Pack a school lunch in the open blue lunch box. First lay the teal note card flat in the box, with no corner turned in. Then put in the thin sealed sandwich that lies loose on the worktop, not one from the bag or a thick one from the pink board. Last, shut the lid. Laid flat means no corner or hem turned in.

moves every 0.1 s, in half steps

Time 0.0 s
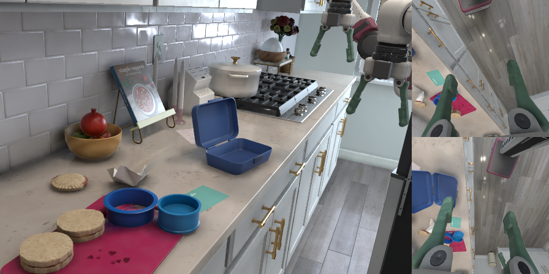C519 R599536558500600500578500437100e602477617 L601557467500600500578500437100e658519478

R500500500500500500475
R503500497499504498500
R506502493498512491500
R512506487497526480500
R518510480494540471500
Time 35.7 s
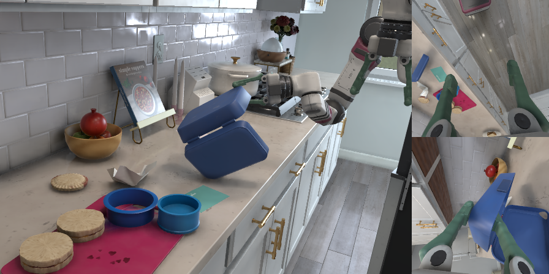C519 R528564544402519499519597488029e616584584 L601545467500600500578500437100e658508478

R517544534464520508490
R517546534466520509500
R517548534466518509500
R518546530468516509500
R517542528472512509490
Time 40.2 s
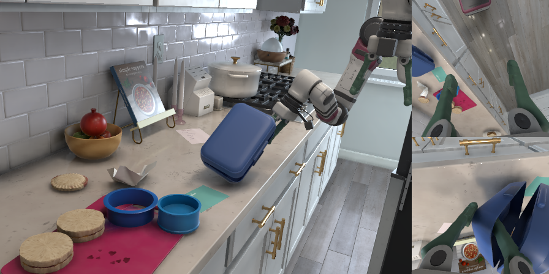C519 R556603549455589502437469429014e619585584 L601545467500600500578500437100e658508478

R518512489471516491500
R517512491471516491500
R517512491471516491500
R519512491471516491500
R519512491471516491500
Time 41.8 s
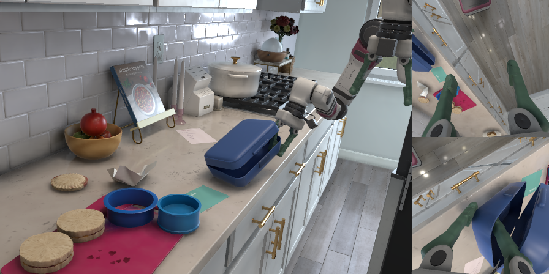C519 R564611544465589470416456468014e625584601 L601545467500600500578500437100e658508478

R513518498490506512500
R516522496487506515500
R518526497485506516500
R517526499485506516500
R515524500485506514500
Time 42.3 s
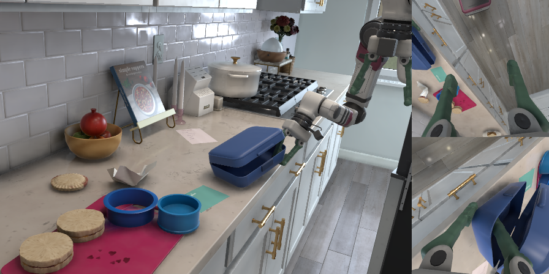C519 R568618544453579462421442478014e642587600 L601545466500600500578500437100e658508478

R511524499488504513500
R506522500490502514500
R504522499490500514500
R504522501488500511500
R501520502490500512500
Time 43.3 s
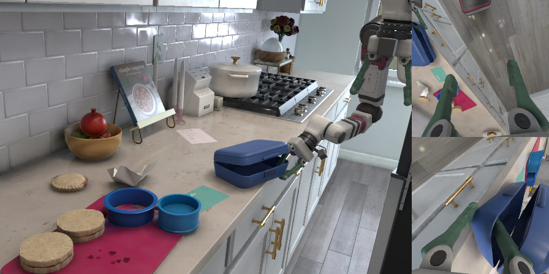C519 R570629544439563452432427490014e655585601 L601545467500600500578500437100e658508478

R500496500499500502500
hold
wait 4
R502496501
hold
hold
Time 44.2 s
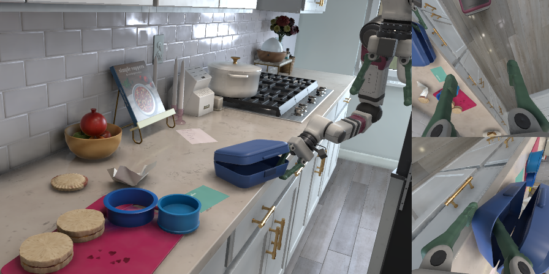C519 R570628544439563452432427491014e655585601 L601545467500600500578500437100e658508478

R500498500500500500540
R500498500500500500540
R500498500499500502540
R502498501499500502540
R502500501499500502540
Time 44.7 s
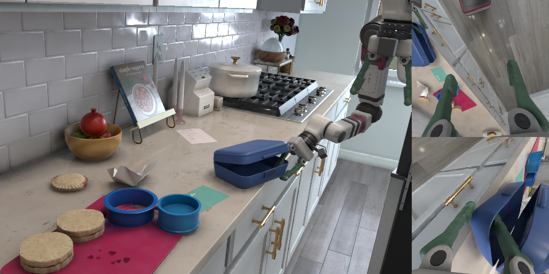C519 R570628544439563451432427491028e655585602 L601545467500600500578500437100e658508478

R500500500500500500540
R500500500500500500540
R500500500500500500540
R500502500500500500540
R500500500500500500540
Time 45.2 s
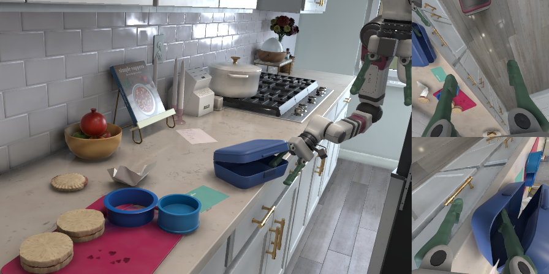C519 R570628544439563451432427491068e655585601 L601545467500600500578500437100e658508478

R500500500500500500532
hold
hold
hold
R502498501
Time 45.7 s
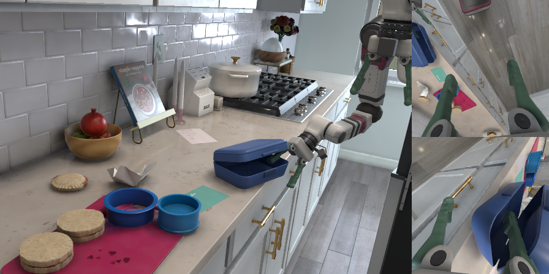C519 R570628544439563451432427491100e655585601 L601545467500600500578500437100e658508478

R507492506
R514486510
R520480516
R521474521
R512470522
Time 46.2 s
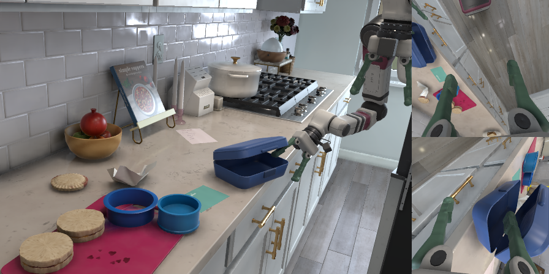C519 R574623548439563451432427491100e660584604 L601545467500600500578500437100e658508478

R499468525
R485466529
R474466532
R469472535
R466476536
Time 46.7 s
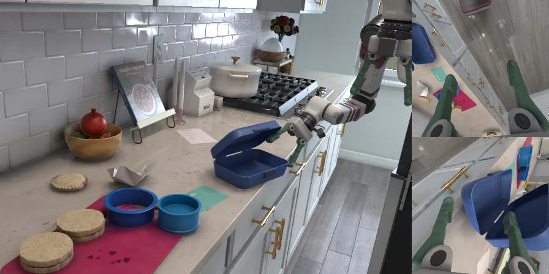C519 R569615556439563451432427491100e654581616 L601545467500600500578500437100e658508478

R466478538
R466480538
R466482538
R466486536
R473490529
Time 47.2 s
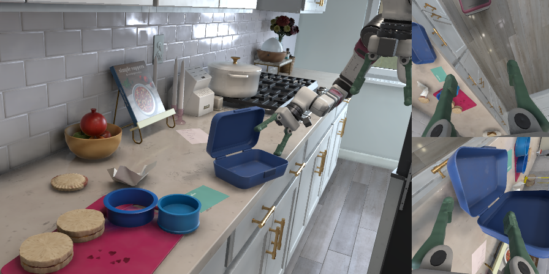C519 R560610565440563451432427491100e640571632 L601545467500600500578500437100e658508478

R482494520
R493498510
hold
hold
hold
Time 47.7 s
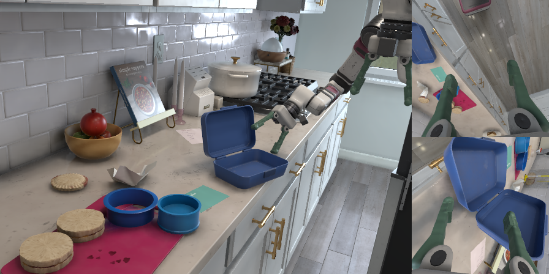C519 R558609568439563451432427491100e637568636 L601545467500600500578500437100e658508478

hold
hold
R498500499
R498502499
R500502500
hold
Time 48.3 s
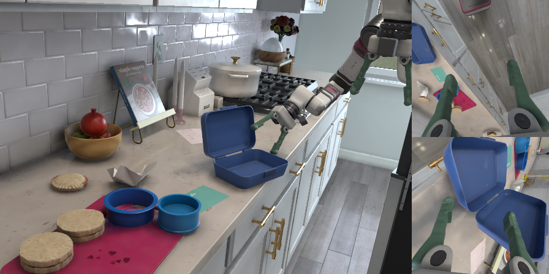C519 R558610568439563451432427491100e637568635 L601545467500600500578500437100e658508478

hold
R507492506500500500475
R516484511
R528476519
R538468526497498497500
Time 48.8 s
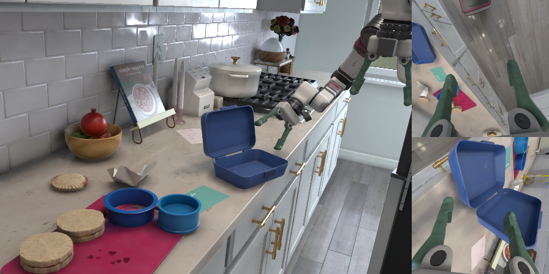C519 R562606571440563451432427491100e639565639 L601545467500600500578500437100e658508478

R547472518488496492500
R550484507478494489500
R544494498471494485500
R535498496468496482500
R523504499468498482500
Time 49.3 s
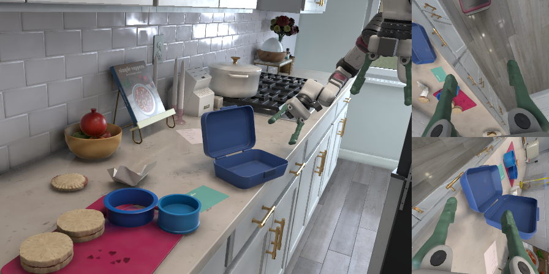C519 R574602572449556435423436505085e645554647 L601545467500600500578500437100e658508478

R513506506466502480500
R500502513466506480500
R493496517466510482500
R492490521466514482500
R489484524468518482500
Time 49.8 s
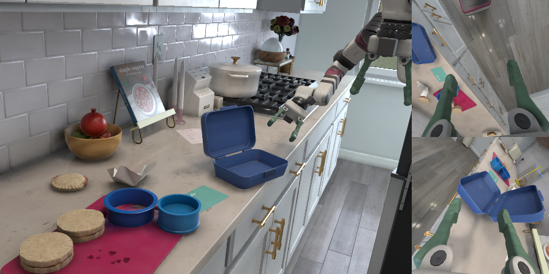C519 R573601577451541423415456530075e642547651 L601545467500600500578500437100e658508478

R485482523470520483500
R483484522472520483500
R487492515482514490500
R494498505493506496500
hold
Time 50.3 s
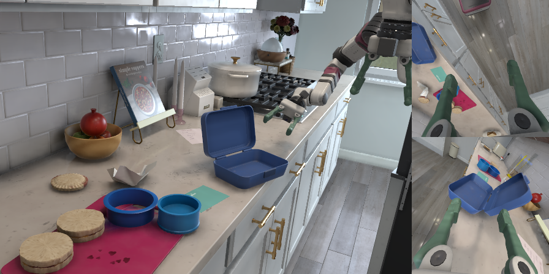C519 R570599581446532423416471547075e641545652 L601545467500600500578500437100e658508478

R500500500
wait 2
R499498502498502499500
R494494505492504498500e489488501
R485488508487510494500
R478482512482514490500e473476507
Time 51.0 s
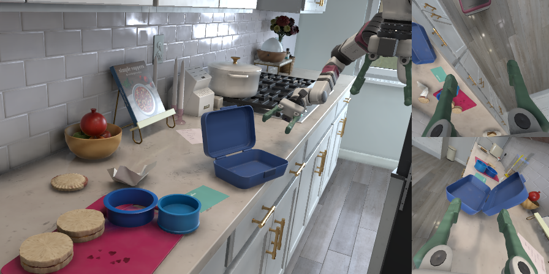C519 R568597582443529423418476551075e638542653 L601545467500600500578500437100e658508478

R473476513477520487500
R469476512474524484500
R472480510476526482500
R476482510478528481500
R479484506481530480500
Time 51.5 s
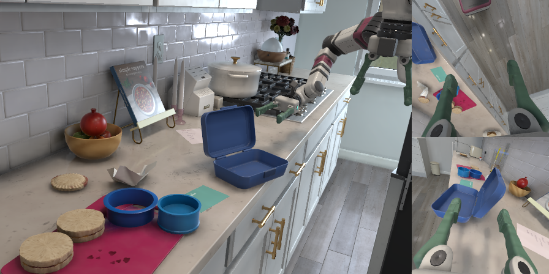C519 R561591585431522431430501571075e628534654 L601545467500600500578500437100e658508478

R480486504483530478500
R480488504488528478500
R479490502493524481500
R467488499497518489500
R456484495502514494500
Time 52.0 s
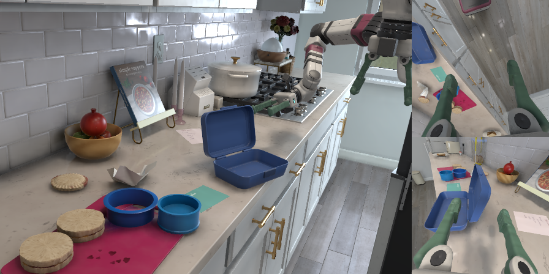C519 R554588586420528447450519585075e614524651 L601545467500600500578500437100e658508478

R460486494502510499500
R472490496502506501500
R488494499
R498496499
hold
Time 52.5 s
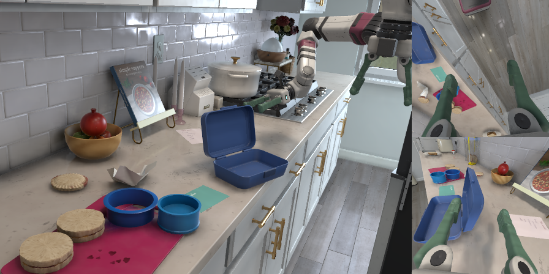C519 R548586585418530451455518587075e606520648 L601545466500600500578500437100e658508478

hold
R493502496500500500490
R483506489
R472512481
R463514477
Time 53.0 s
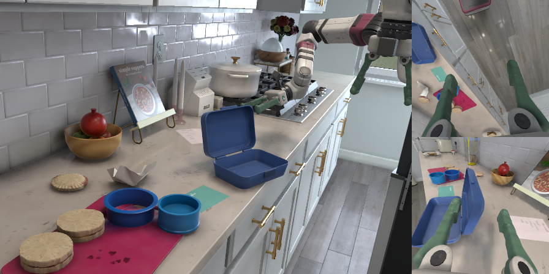C519 R544587583418529451455518587075e606524647 L601545467500600500578500437100e658508478

R459514475
R461514476
R472512481
R483508487
R492502493
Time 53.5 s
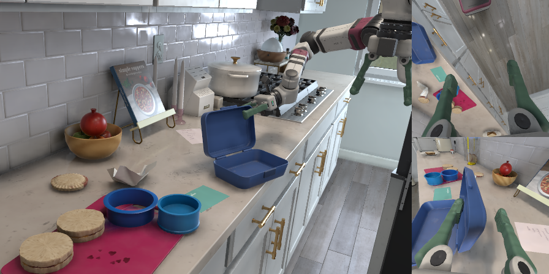C519 R535590577418529451455518587065e604533644 L601545467500600500578500437100e658508478

hold
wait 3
R500500500500500500460
R500500500500500500460
R500500500500500500460
hold
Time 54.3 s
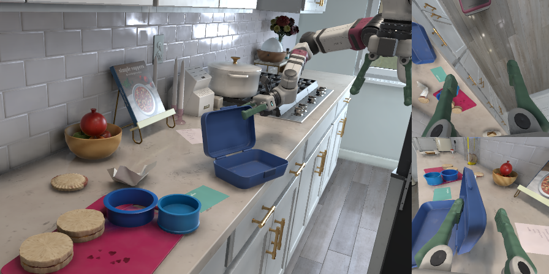C519 R534590577418529451455518587065e604533644 L601545467500600500578500437100e658508478

hold
R502500501500500500460
R502500501500500500460
R500500500500500500460
R500498500500500500462
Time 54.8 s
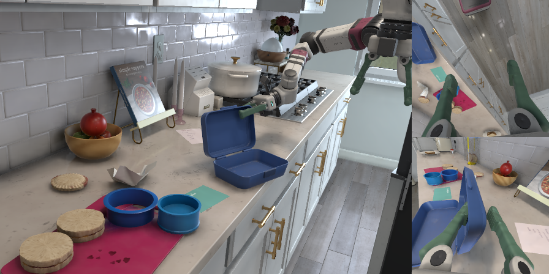C519 R535590577418529451455518587025e604533644 L601545467500600500578500437100e658508478

hold
hold
R500500500
hold
hold
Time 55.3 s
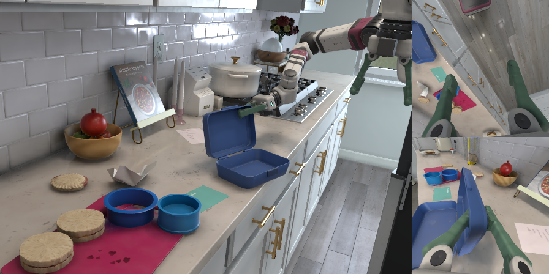C519 R535590577418530451454518587005e604533644 L601545467500600500578500437100e658508478

R502498499498500499500
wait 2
R500500500
hold
R500498500
R500488500499500502500
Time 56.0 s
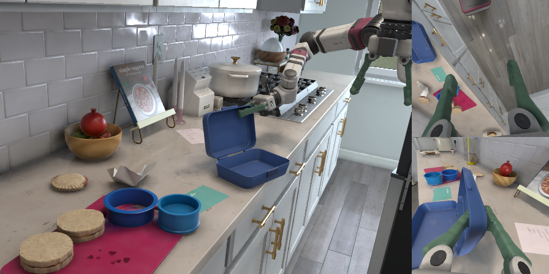C519 R534590577418530451454518587004e604533644 L601545467500600500578500437100e658508478

R498476499501500504500
R492464498502500507500
R488452499503498509500
R480446496506498514500
R475448495511498518500
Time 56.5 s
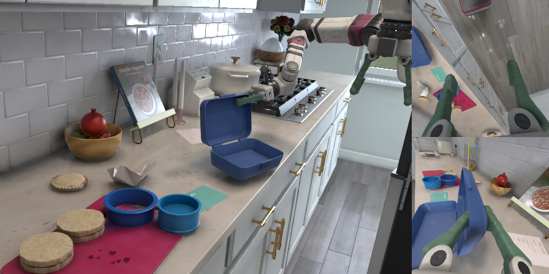C519 R531579577416525452452508588004e598522642 L601545467500600500578500437100e658508478

R471450493513498519500
R471452493514498517500
R473454492514498517500
R476460491514500517500
R478464491514500517500
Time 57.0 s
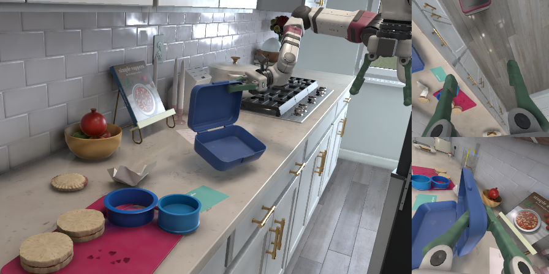C519 R523567575413519455452486586004e591510635 L601545467500600500578500437100e658508478

R480466490516500517500
R480468490513500519500
R480470490511500518500
R482472490514500517500
R484476489514502515500
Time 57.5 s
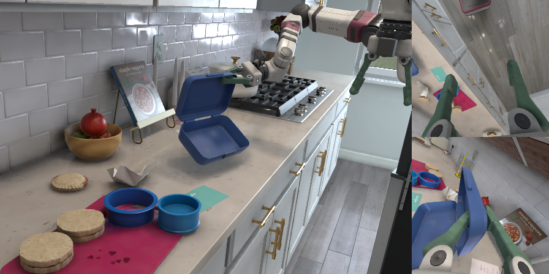C519 R517559572410513458456465583004e589509633 L601545467500600500578500437100e658508478

R488480490509500511500
R493486494504500507500
hold
hold
hold
hold
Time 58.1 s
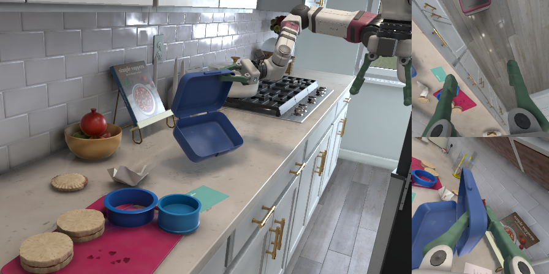C519 R515558571410511458458460581004e589510633 L601545467500600500578500437100e658508478

hold
R504496499
hold
hold
hold
R501496498501500504500
